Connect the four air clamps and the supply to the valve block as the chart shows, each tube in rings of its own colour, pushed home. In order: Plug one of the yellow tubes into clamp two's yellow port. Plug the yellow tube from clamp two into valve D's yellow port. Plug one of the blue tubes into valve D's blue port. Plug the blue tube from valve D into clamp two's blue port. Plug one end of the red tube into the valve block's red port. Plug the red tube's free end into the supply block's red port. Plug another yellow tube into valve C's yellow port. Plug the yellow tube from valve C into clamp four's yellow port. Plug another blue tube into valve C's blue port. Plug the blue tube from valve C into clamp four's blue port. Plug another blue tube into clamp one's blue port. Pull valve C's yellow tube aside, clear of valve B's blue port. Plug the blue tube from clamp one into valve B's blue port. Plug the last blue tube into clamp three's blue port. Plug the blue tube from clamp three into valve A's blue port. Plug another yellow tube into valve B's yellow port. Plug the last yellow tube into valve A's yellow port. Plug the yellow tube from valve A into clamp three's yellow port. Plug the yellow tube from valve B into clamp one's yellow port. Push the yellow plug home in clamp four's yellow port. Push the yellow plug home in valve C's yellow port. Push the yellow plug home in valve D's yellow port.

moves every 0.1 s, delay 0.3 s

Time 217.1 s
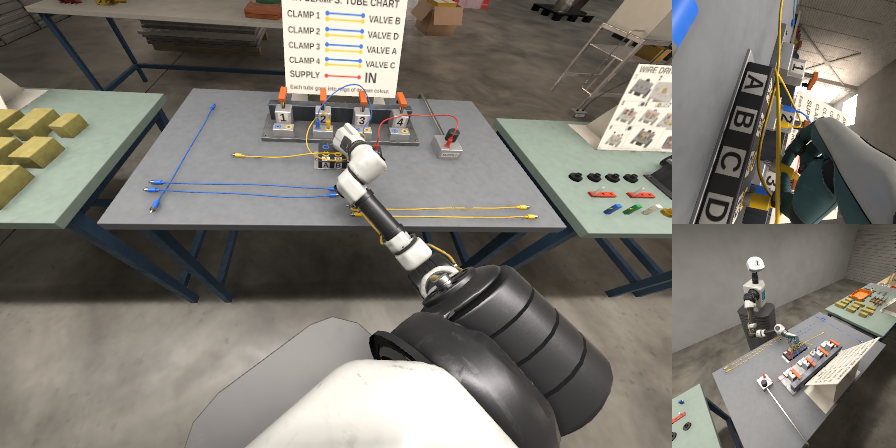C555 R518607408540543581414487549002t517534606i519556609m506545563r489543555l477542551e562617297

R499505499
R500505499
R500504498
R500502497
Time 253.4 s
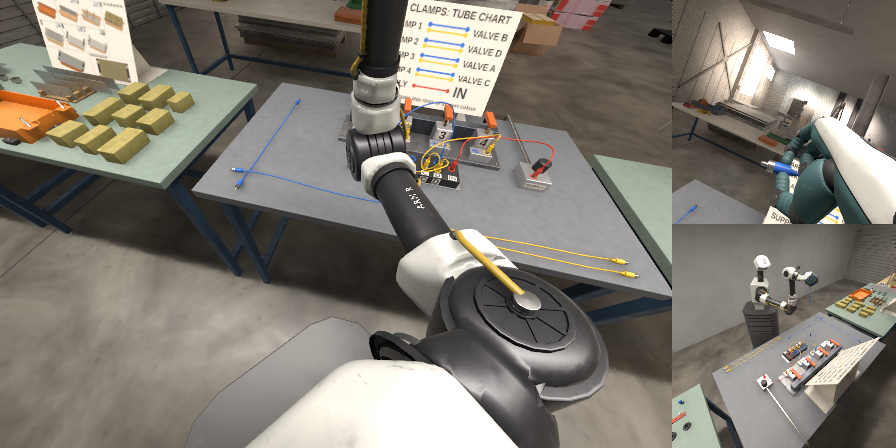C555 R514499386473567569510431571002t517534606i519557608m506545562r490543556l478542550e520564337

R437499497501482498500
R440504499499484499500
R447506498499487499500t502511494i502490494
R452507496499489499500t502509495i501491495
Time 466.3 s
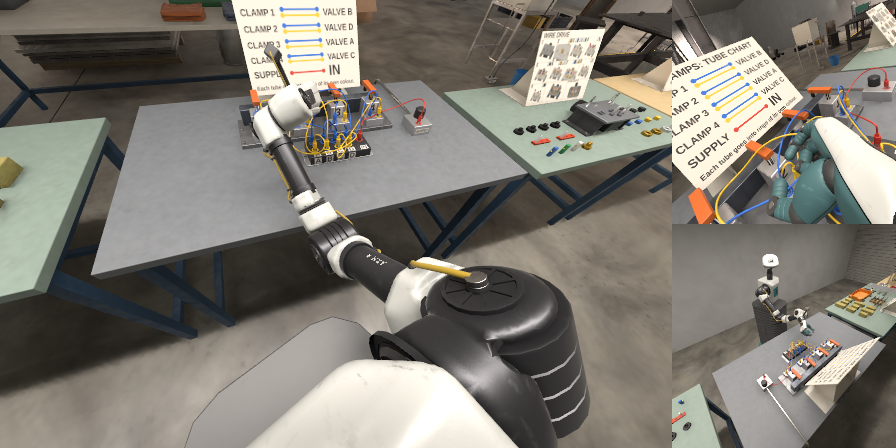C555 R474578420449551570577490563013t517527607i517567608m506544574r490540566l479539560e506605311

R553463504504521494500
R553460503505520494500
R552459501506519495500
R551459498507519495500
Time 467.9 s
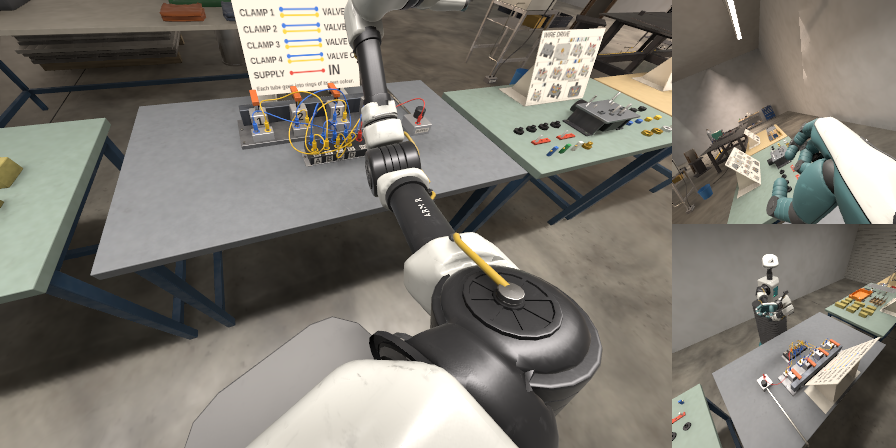C555 R565516416553528580583465457013t517527607i517567608m506544574r490540566l479539560e531572336

R518487492501506498500
R510491495501503499500
hold
hold
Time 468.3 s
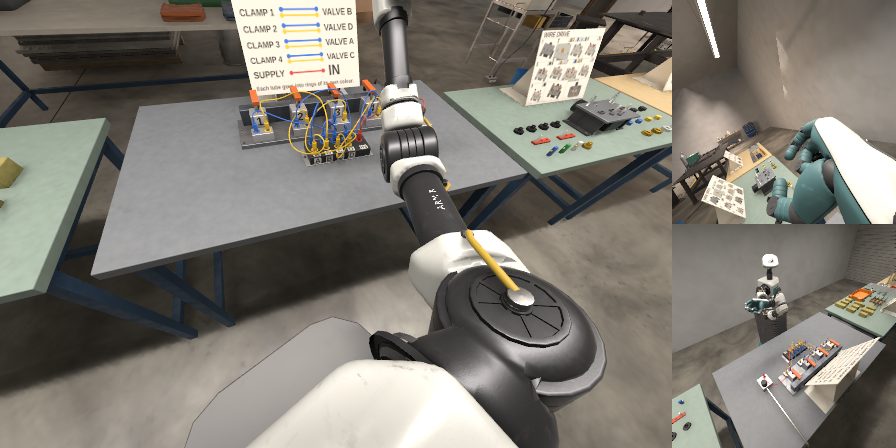C555 R579507412565523572575465444013t517527607i517567608m506544574r490540566l479539560e537565338

hold
R500498498
R500500499
R497508503499496501500
R492518508498492502500
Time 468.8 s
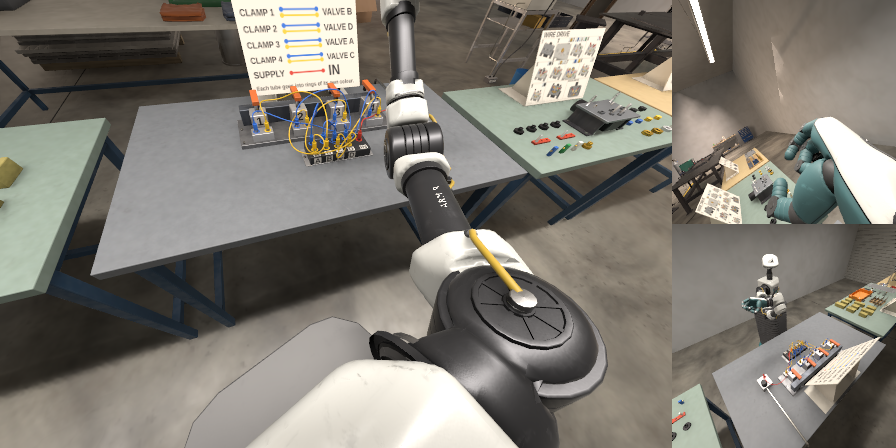C555 R582506411567522571573464442013t517527607i517567608m506544574r490540566l479539560e538563338

R488527513497488502500
R485534517496485503500
R481541520495482504500
R478545522494480505500
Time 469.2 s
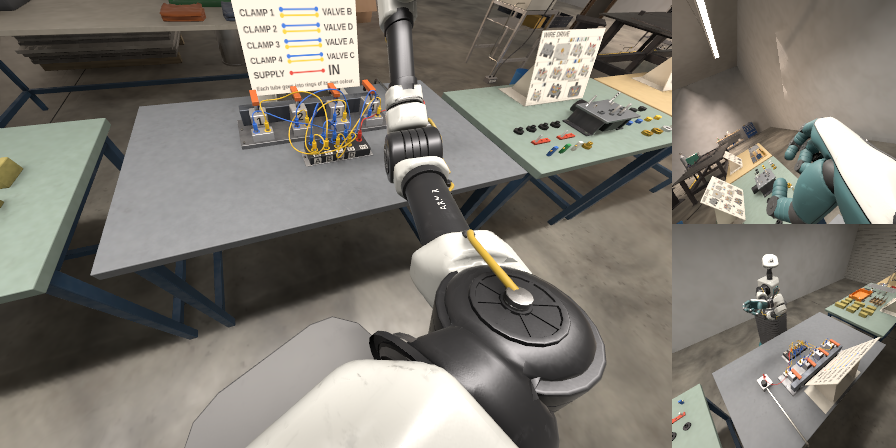C555 R580510413563524574577465446013t517527607i517567608m506544574r490540566l479539560e538566338

R477547521493479505500
R478545518493480505500
R480541515494482505500
R482536512495484504500
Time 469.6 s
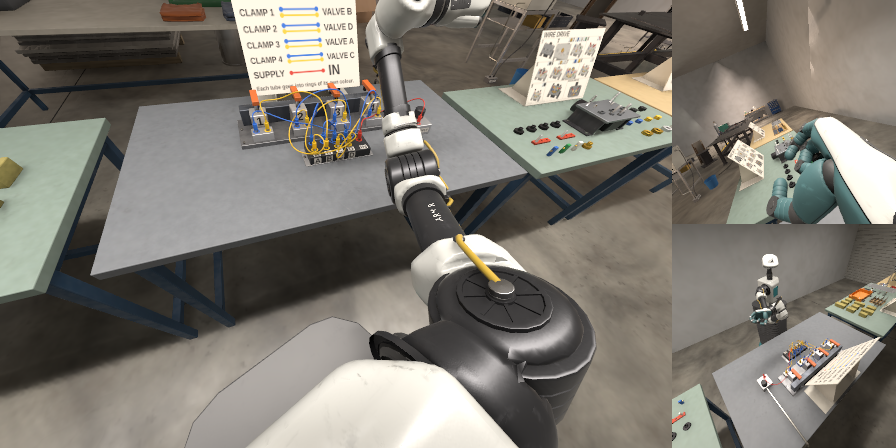C555 R572527423542532585589466469013t517527607i517567608m506544574r490540566l479539560e542578334

R485532509495485504500
R488525505496487503500
R494513501498492502500
hold
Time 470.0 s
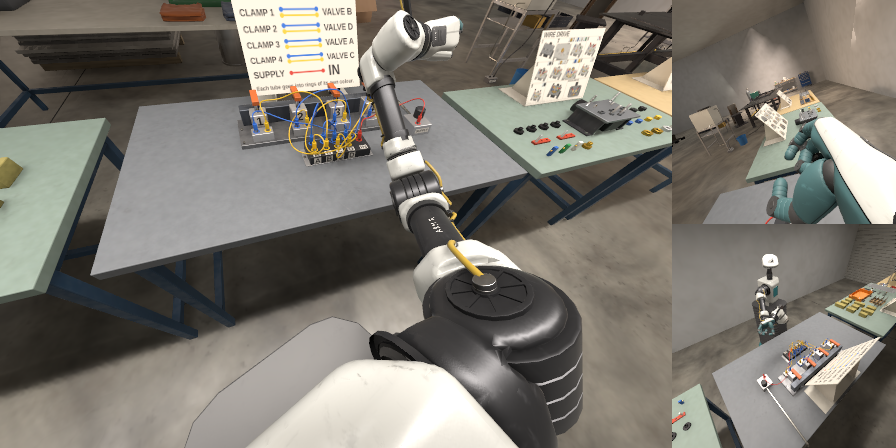C555 R562546430516541590595470497013t517527607i517567608m506544574r490540566l479539560e547587330

R499498499
hold
B501499500
B506493499
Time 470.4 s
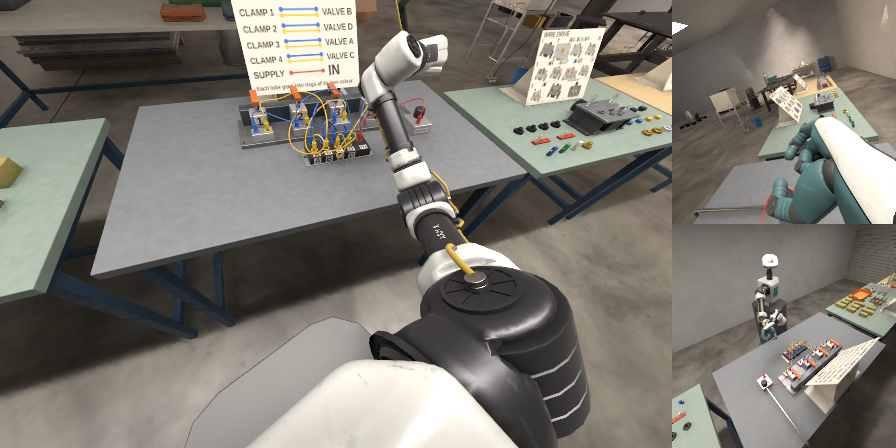C555 R559554432504545589596473510013t517527607i517567608m506544574r490540566l479539560e551590327

B516482499
B526471498
B533463497
B535461497
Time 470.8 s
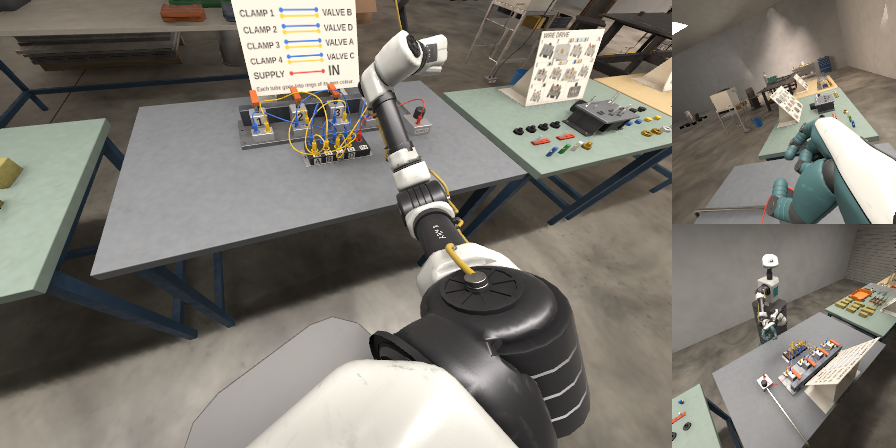C555 R559553432504545589596473510013t517527607i517567608m506544574r490540566l479539560e551590328

B531465498
B524473498
B513485499
hold
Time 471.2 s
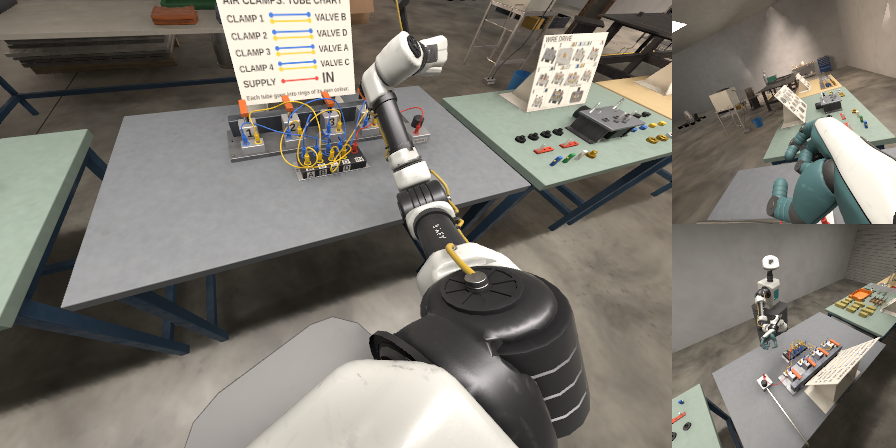C555 R559555433503546589596474510013t517527607i517567608m506544574r490540566l479539560e551590327

hold
hold
R501501502
hold
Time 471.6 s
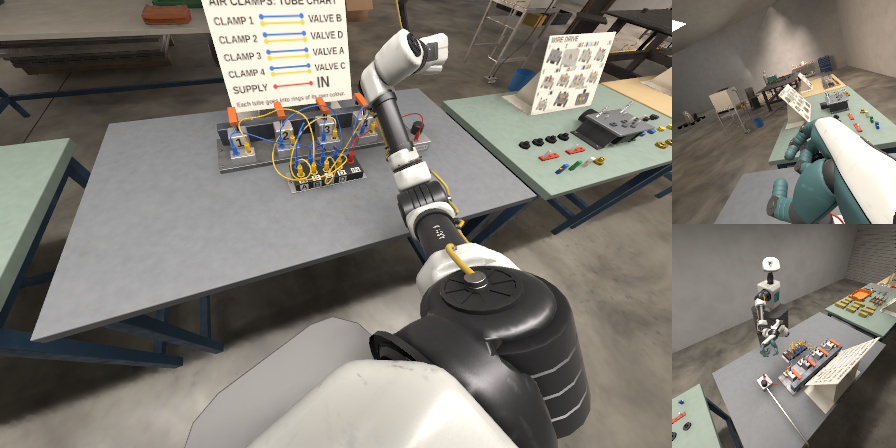C555 R558554431503545589596473510013t517527607i517567608m506544574r490540566l479539560e551590325

hold
hold
hold
hold
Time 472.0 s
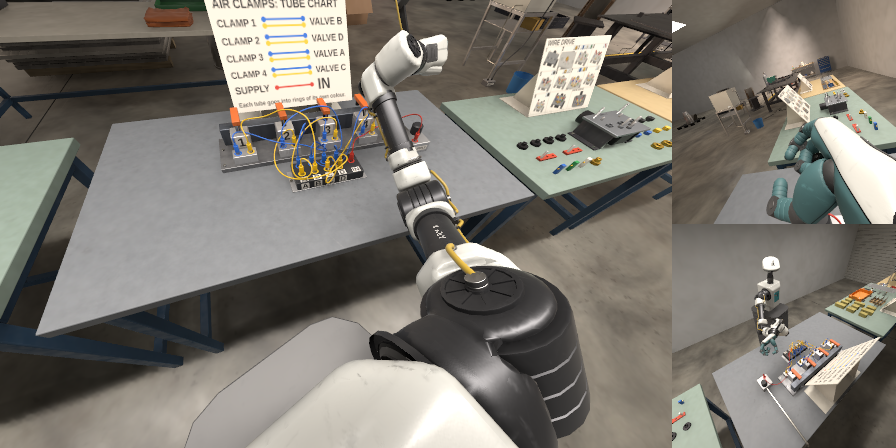C555 R559554432504545589596473510013t517527607i517567608m506544574r490540566l479539560e551590327

hold
R495511501498495501500
R489525503496490503500
R484538503494485504500
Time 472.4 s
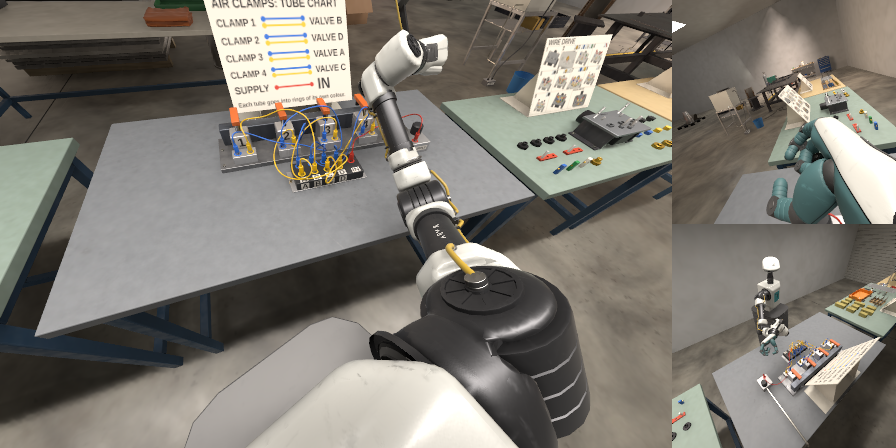C555 R559553432504545589596473510013t517527607i517567608m506544574r490540566l479539560e551590327

R480545503492482504500
R476552501491480505500
R474555499491479506500
R477556495490479507500
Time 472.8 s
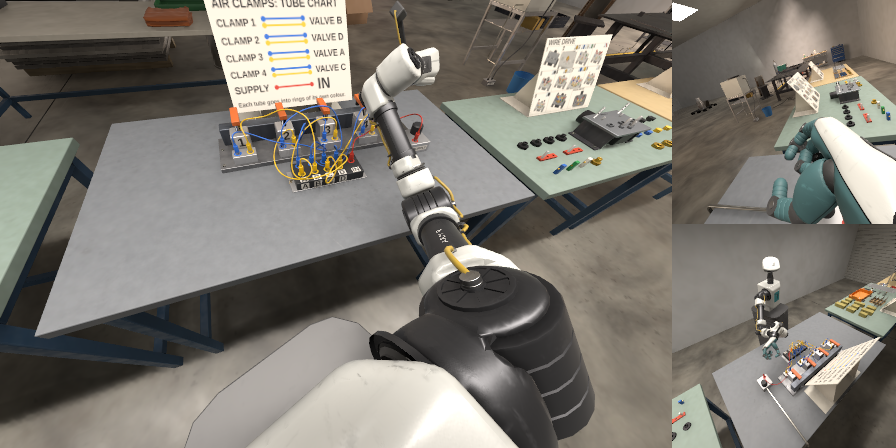C555 R554563433491549586595477523013t517527606i517567608m506544574r490540566l479539560e556593324

R482553492491479507500
R489543492495480506500
R494533494498481506500
R499521496500485506500
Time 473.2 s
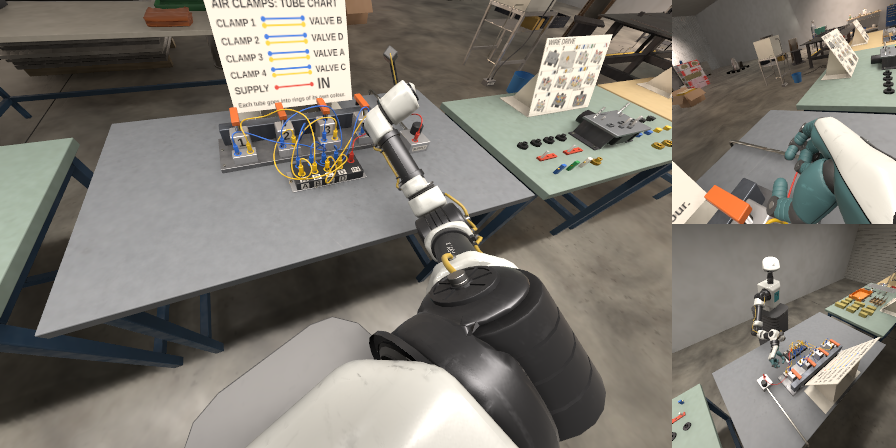C555 R543587433463558572585489552013t517527606i517567608m506544574r490540566l479539560e565598317

R501511498501489506500
R501503499502494503500
hold
hold
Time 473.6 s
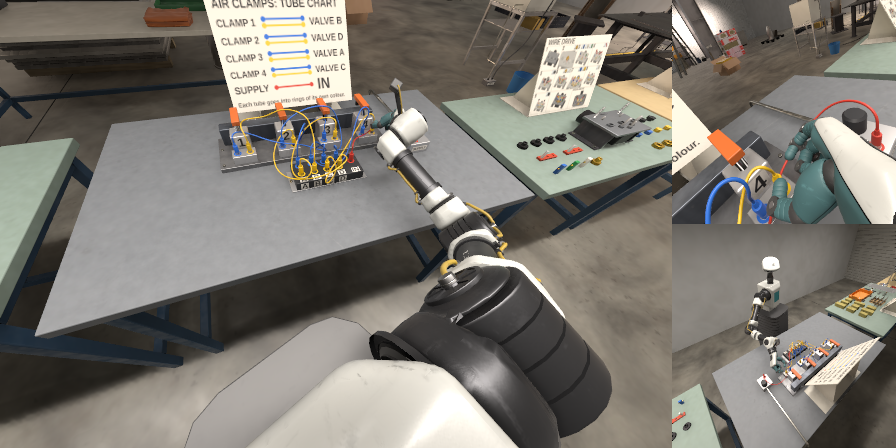C555 R539603431441557557569499572013t517527607i517567608m506544574r490540566l479539560e577596311

R500497499500500500500
hold
hold
R495506502
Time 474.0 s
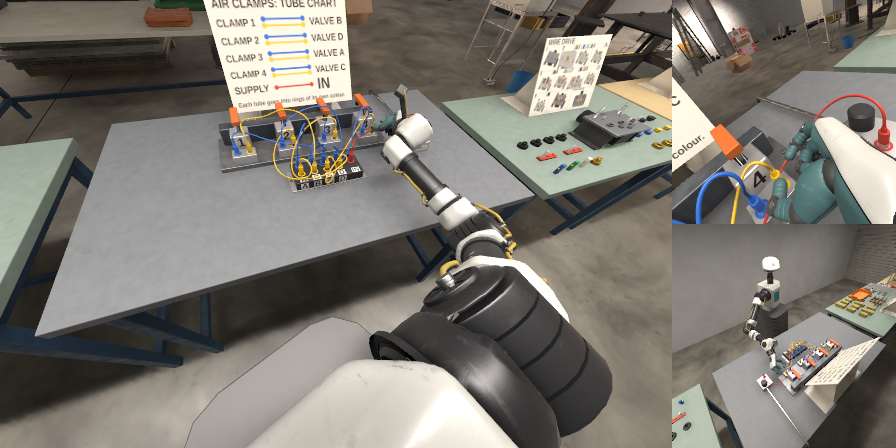C555 R539604431437555555565500576013t517527607i517567608m506544574r490540566l479539560e579595310

R491513505
R489513506
R491508505500500500500
R494503502
hold
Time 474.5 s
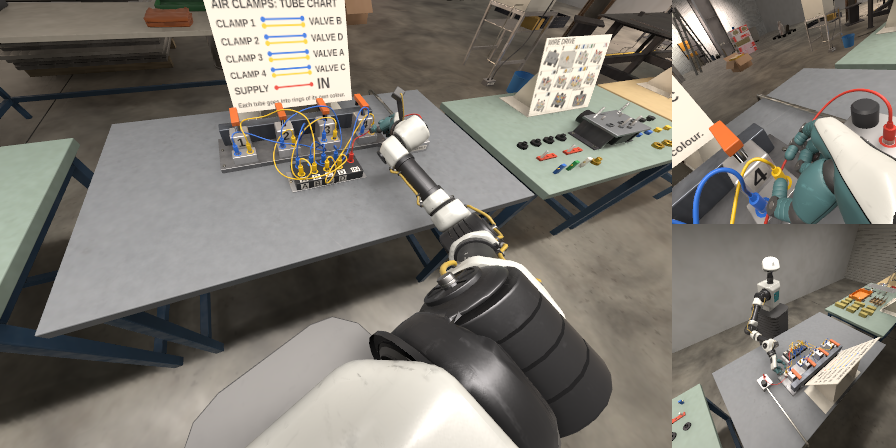C555 R537607432437555555565500576013t517527606i517567608m506544574r490540566l479539560e575598311

hold
Rt500505500i500495500
hold
Ri501495500
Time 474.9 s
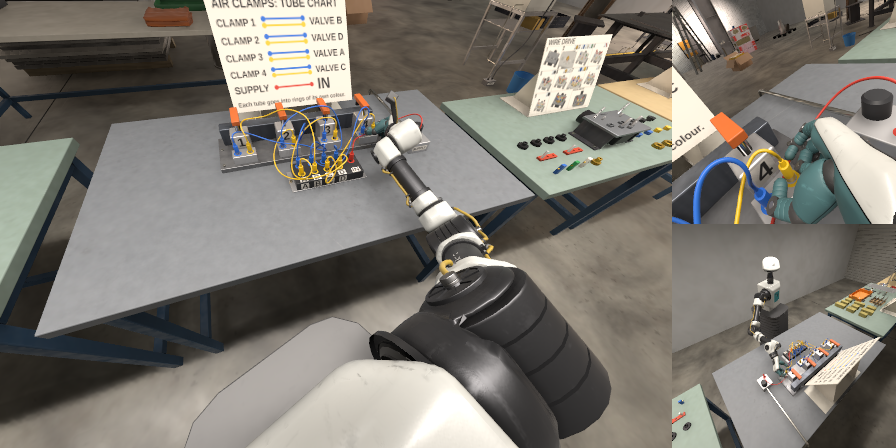C555 R535610434437555554565500576013t517527606i517567608m506544574r490540566l479539560e570601312

Ri501495500
Rt500501500i501495500
Rt500501500i500495500
Rt500503500i499500500
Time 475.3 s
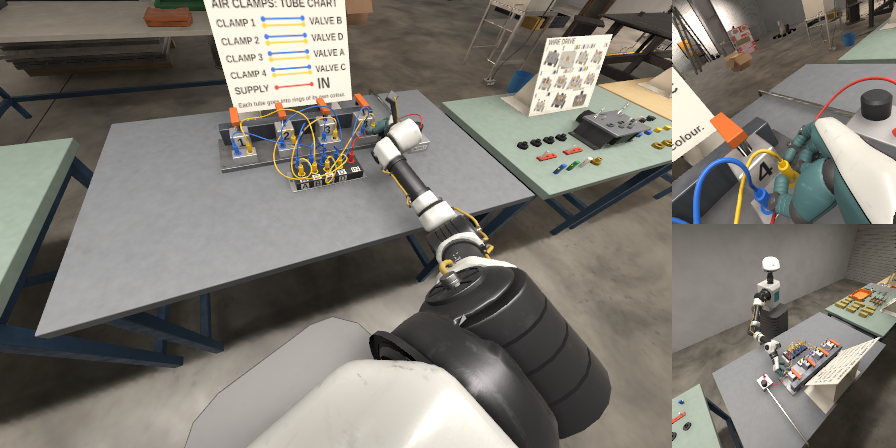C555 R535610434437555554565500576006t518532607i518562608m506544574r490540566l479539560e570601312

Rt500502498i500497498
Rt501509495i502490494m500500498r500500498l500500498
Rt502516490i504483489m500500497r500500497
Rt503518490i504482489m500500497l501500497
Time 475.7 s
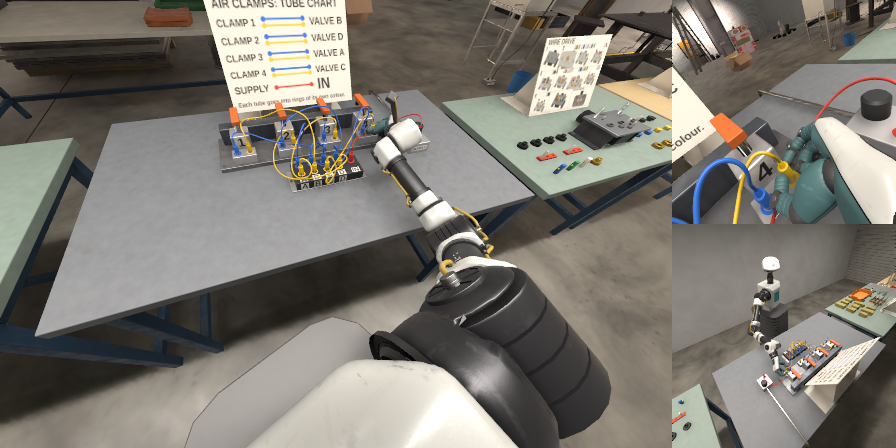C555 R535610434437555554565500576004t517533607i518559608m506544574r490540566l479539560e570601312

Rt502518490i504481488m500500497r500500497l501501497
Rm500500497r500500497
Rm500500497r500500497l500500498
Rm500500497r500500497l500500498
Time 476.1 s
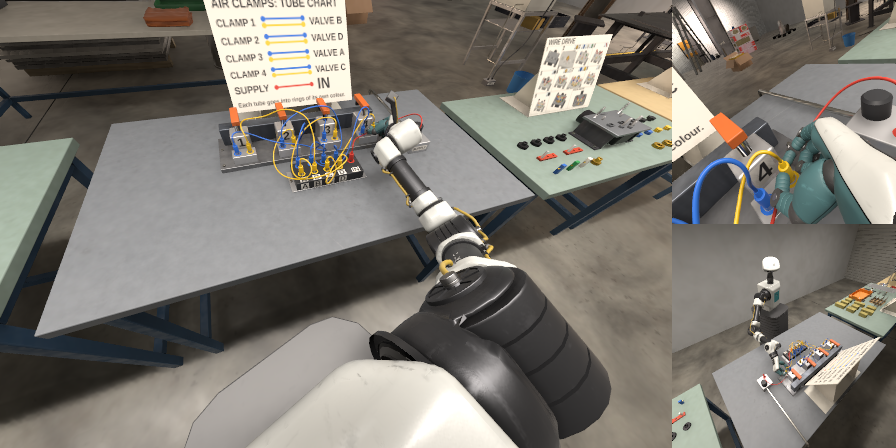C555 R535610434437555554565500576002t517534606i518558608m506544571r490540563l479539557e570601311

hold
Rt503518489m500500497r500501497l500501498
hold
Rm500500497l500501498
Rm500501498r499501499
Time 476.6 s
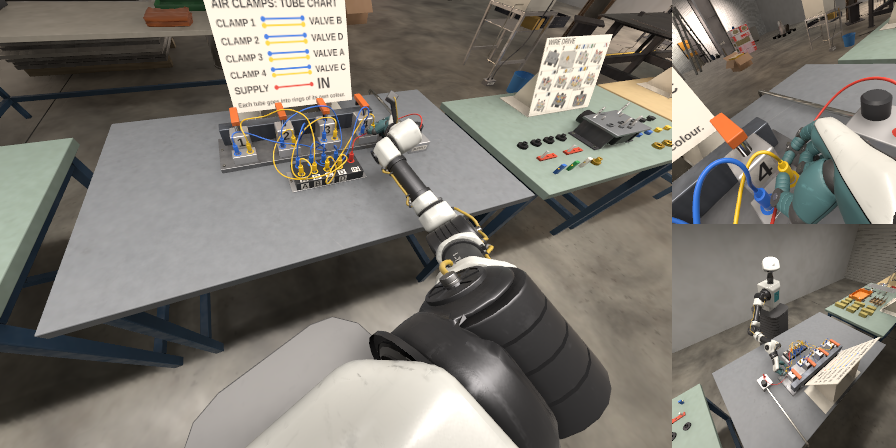C555 R535610434437555555565500576001t517535606i519558608m506544567r490540559l479540554e570601311

R499498498
hold
Rr500501499l500501499
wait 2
R499499499
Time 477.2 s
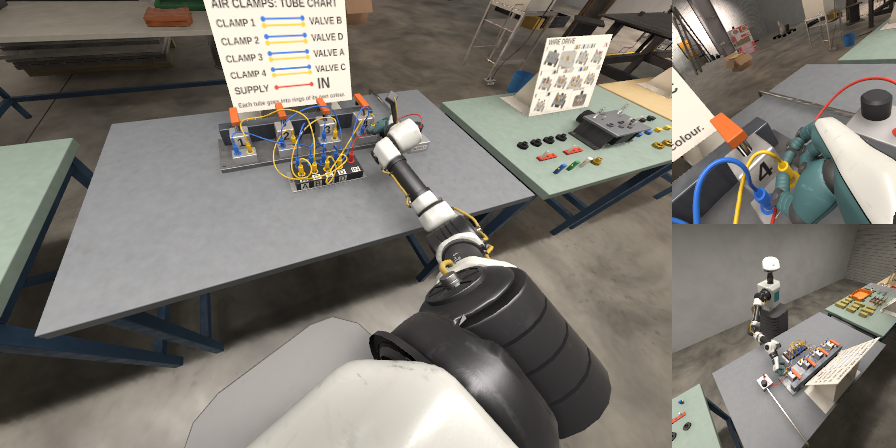C555 R535610434437555555565500576002t517535606i519558608m506545563r490542556l478542551e570601311

R499501499
R499503499
R500505498
R500507498
R501508498t502517491i504481486r500501500
R501508498
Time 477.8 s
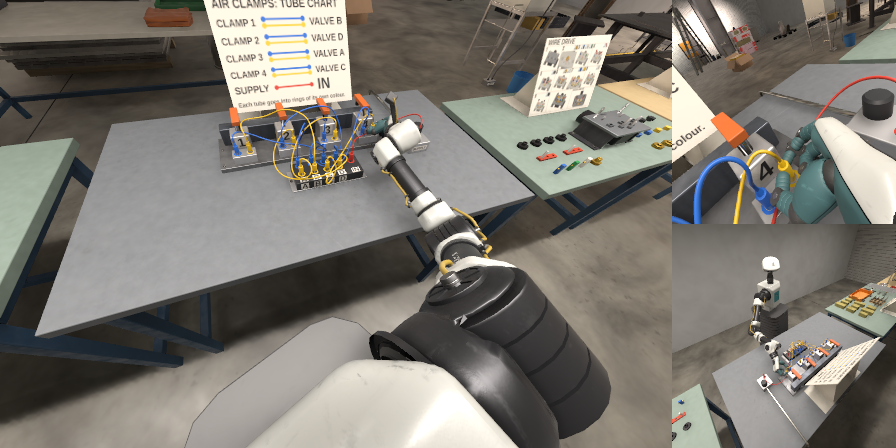C555 R535610434436555555565499576001t518535605i519558608m506545563r490542556l478542551e569601312

hold
hold
R500503498
R500500498
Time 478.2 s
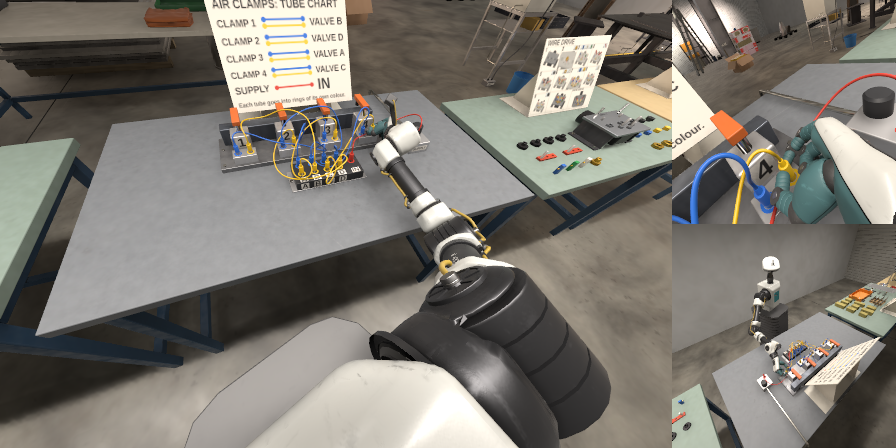C555 R535611435436554555565499576001t518536605i519558608m506545563r490543556l478542551e569602312

R500498498
R501497498
R501496498
hold
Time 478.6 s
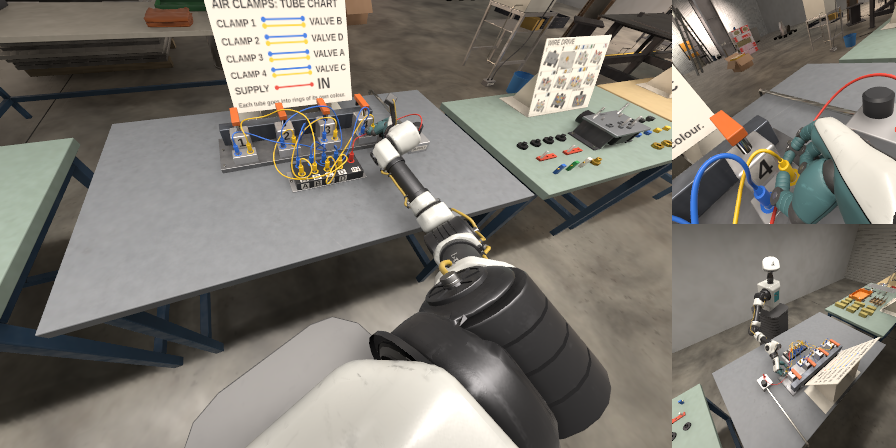C555 R535611435437555555565499576001t518536605i519557608m506545563r490543556l478542551e569601312

hold
Rt501509496i502490494
R500497498t501500500i500499500
Rt500498500i500502500
Rt500496501i499504500
Rt499493499i499508499m500499503r500499502l500499501
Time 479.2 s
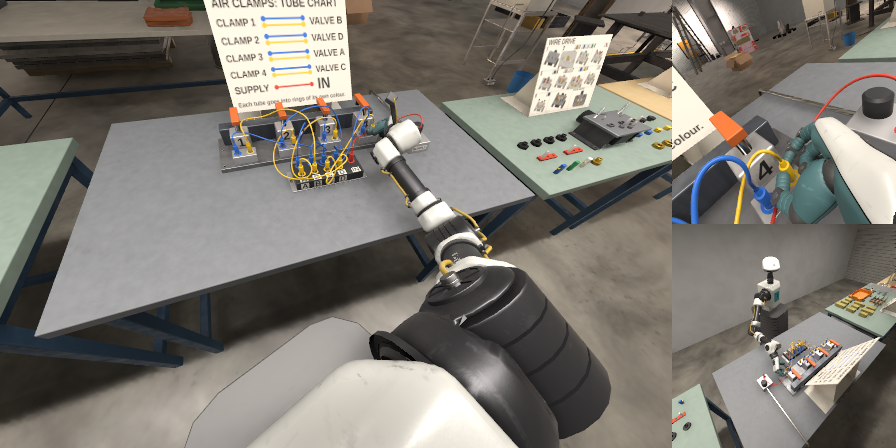C555 R535611434437555554565500576001t517535605i519557608m506545563r490543556l478542551e570601311

Rt500492500i499509499m500499507r500498504l501497503
Rt500496500i499505499m500498507r500499503l501498505
Ri500501500m500500506r500499506
R501496497t500501501m500500505l500500502
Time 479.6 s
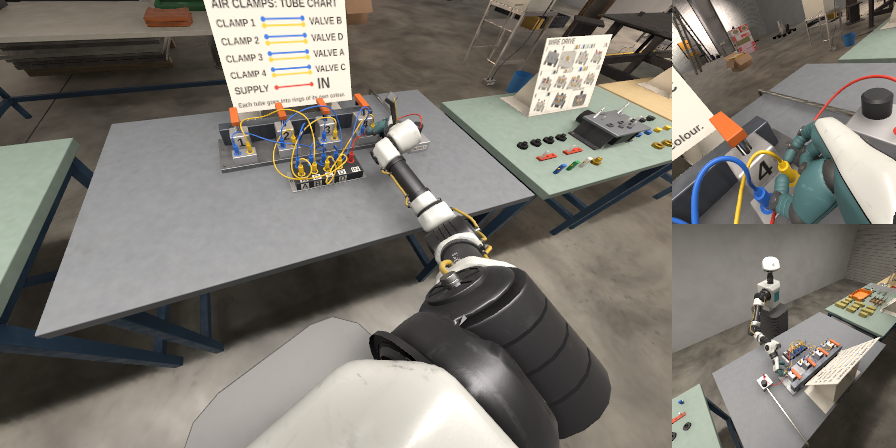C555 R535610434437555554565500576008t517531606i518562608m506545564r490543557l478542551e569601312

R504494495r500499505l500500502
R507491492r500500502
R511489489r500500502l500500502
R514485486
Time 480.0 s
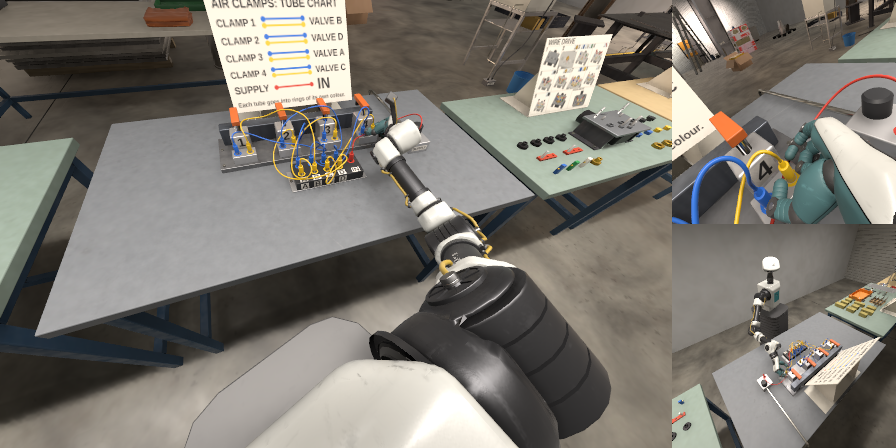C555 R535610434437555554565500576014t517527606i517567608m506543572r490541563l479539556e570601311

R519481483l500500502
R516473486501498497500
R508464494502495492500
R499458500503490486500l501500501
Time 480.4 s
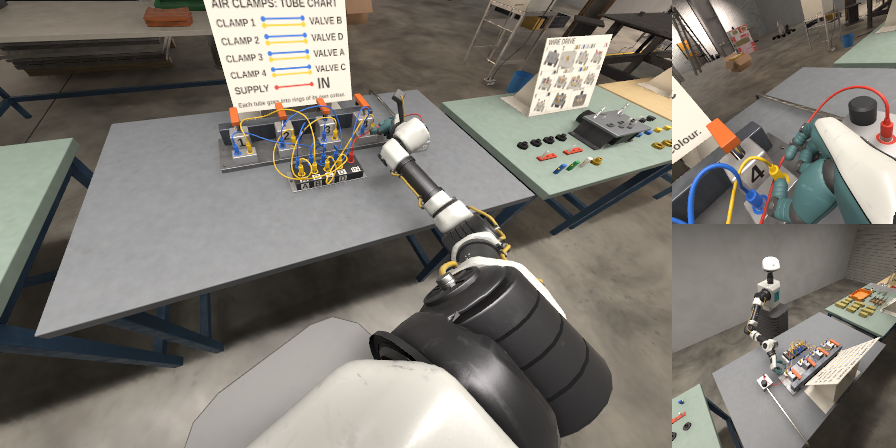C555 R539607430437555555565500576013t517527607i517567608m506543574r490540566l478539558e579596309

R494455501503486482500
R489461500503483480500
R482470497503479480500
R476483495504477481500
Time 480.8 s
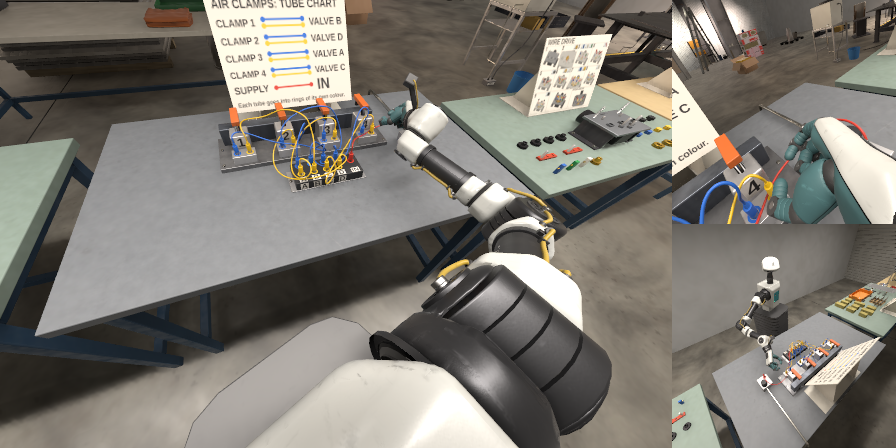C555 R543594428439560552559491580013t517527607i517567608m506543574r490540566l478539559e591580309

R472492494505476483500
R470498494507475484500
R469500494508474485500
R470500493510475486500
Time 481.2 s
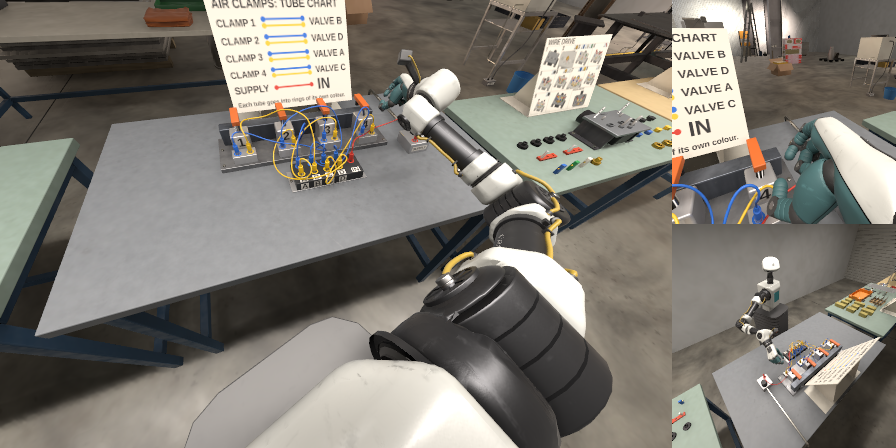C555 R537582427445574539530474592013t517527607i517567608m506543574r490540566l479539560e589577314

R472498491512475486500
R477496491513476486500
R480494490514477487500
R482494489515477487500
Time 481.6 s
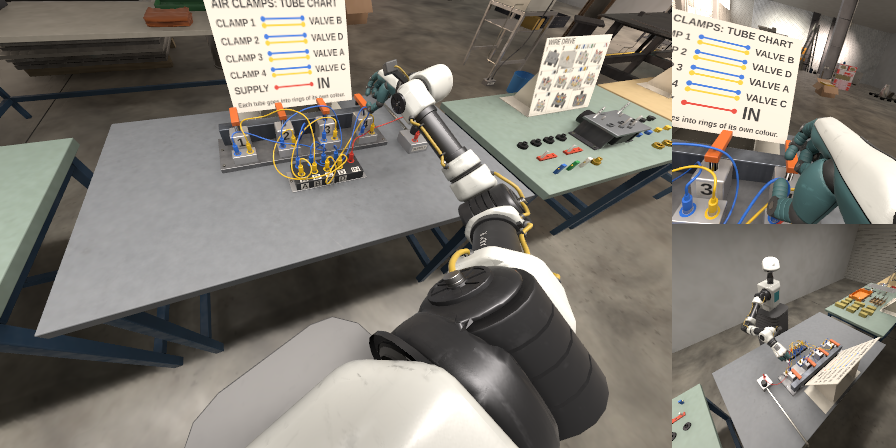C555 R524583424450582529489461592013t517527607i517567608m506543574r490540566l479539560e580583318

R483494488516477488500
R484495488517477488500
R485496487517477489500
R486498485517477489500
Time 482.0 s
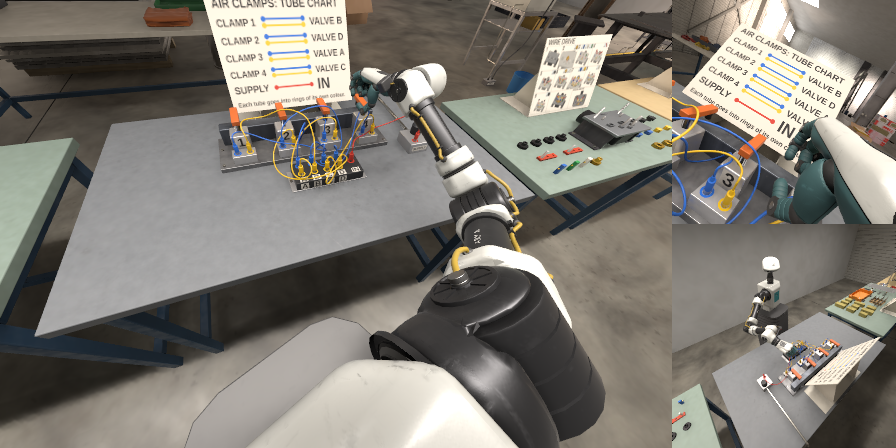C555 R516582421457585530452451573013t517527607i517567608m506543574r490540566l479539560e577583320

R488499483517477490500
R489499482518477491500
R490499482518477491500
R491500481518477492500
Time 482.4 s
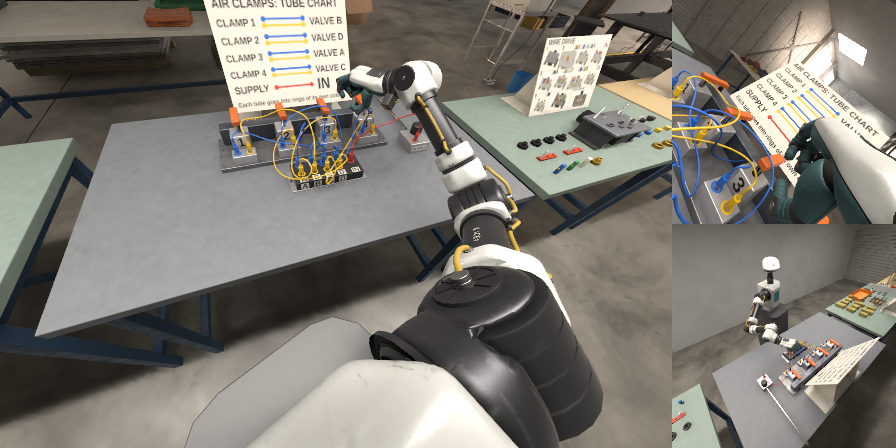C555 R510581416460584537425447540013t517527607i517567608m506543574r490540566l479539560e576582321

R492500480518477493500
R494500480519477494500
R496499480520477495500
R498499480520478495500
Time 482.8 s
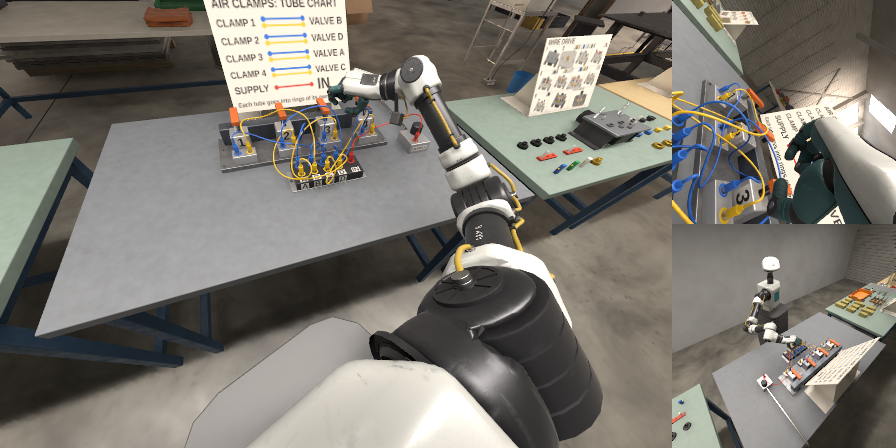C555 R505582409457579545412453499013t517527607i517567608m506543574r490540566l479539560e577580321

R500500479520478496500
R500504478520478497500
R500508478520478499500
R498514479519478501500
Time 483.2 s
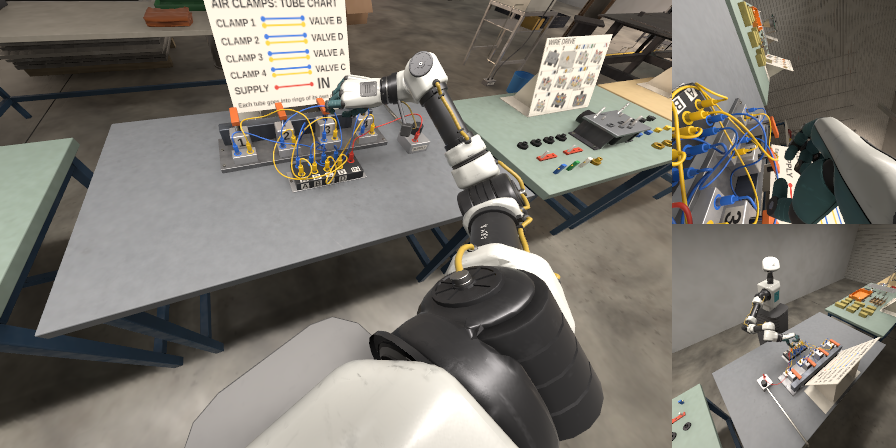C555 R503582402448569551415466459013t517527607i517567608m506543574r490540566l479539560e579578320

R498520479518479502500
R497524480516482504500
R498525482513485505500
R498525484510488505500
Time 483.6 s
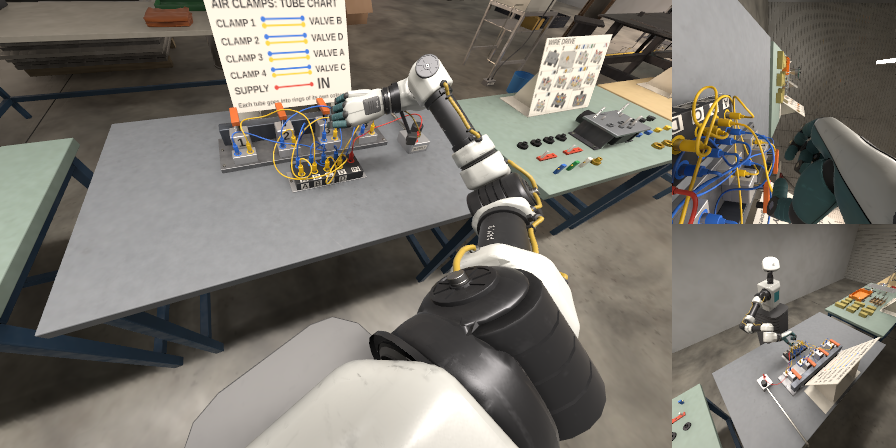C555 R502585393433555550433484427013t517527607i517567608m506543574r490540566l479539560e583577319

R498522486508491504500
R498516489506494503500
R499507494
hold
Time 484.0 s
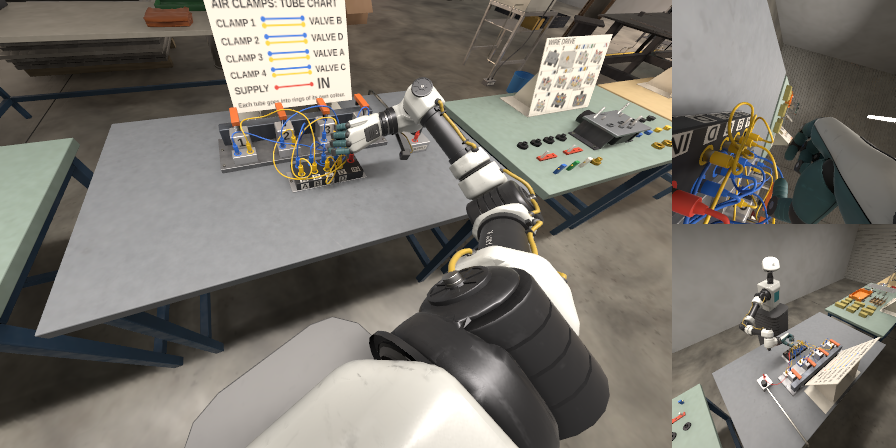C555 R501596386419541543452497412013t517527607i517567608m506543574r490540566l479539560e584580316

hold
hold
R497504500
R494511501
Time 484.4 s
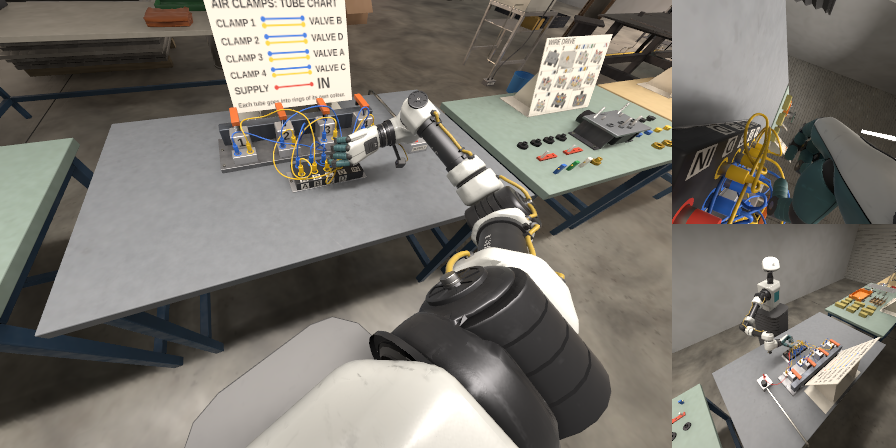C555 R500600383416536541457500410013t517527607i517567608m506543574r490540566l479539560e584582315

R492514502
R492513502
R493510501
R494505501
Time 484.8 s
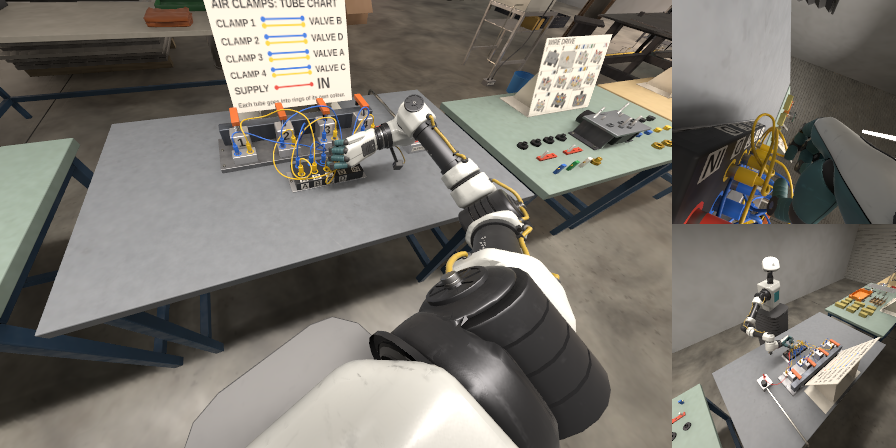C555 R499604384416536541456500410013t517527607i517567608m506543574r490540566l479539560e582584316

R497501500
R498500499
hold
Rt500505500i500495500
